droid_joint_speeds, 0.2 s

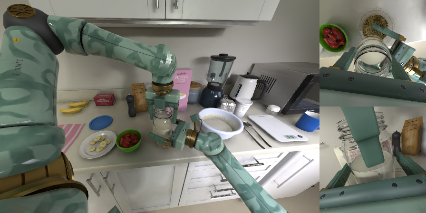R joints 59 -5 -64 78 -78 42 -75, 412 273 145, -18 98 1, 98 18 0, 110. L joints -20 134 38 119 146 -85 97, 417 257 192, 6 1 -100, 37 -93 1, 81. Torso joints 306. Camera 149 57 454, 66 53 -53, 63 -78 0

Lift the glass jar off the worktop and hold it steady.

[0.00, -0.02, 0.00, -0.02, 0.00, 0.00, -0.01, 0.00, 0.00, 0.00, 0.00, 0.00, 0.00, 0.00, 0.00, 0.36, 0.000]
